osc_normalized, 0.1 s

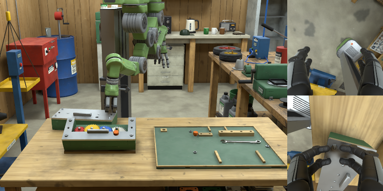R 32 -477 930, -11 -5 -99, 46 -89 0, 21, tips 18 -19 130, 18 18 131, -18 18 130, -18 -18 130. L 69 468 978, 0 0 -100, 66 -76 0, 126, tips 18 74 147, 18 -74 147, -18 -74 147, -18 74 147. Base. Camera 633 -1850 1498, -28 91 -31, 96 29 0

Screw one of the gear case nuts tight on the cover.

[0.019, -0.015, -0.001, 0.003, 0.002, 0.322, 0.67, 0.000, 0.000, 0.000, 0.000, 0.000, 0.000, 0.000, 0.000, 0.000, 0.000, 0.000, 0.000, 0.000, 0.000, 0.000, 0.000, 0.000, 0.000, -1.00, 0.000, 0.000, 0.000, 0.000, 0.000, 0.000, 0.000, 0.000, 0.000, 0.000, 0.000, 0.000, 0.000, 0.000, 0.000]
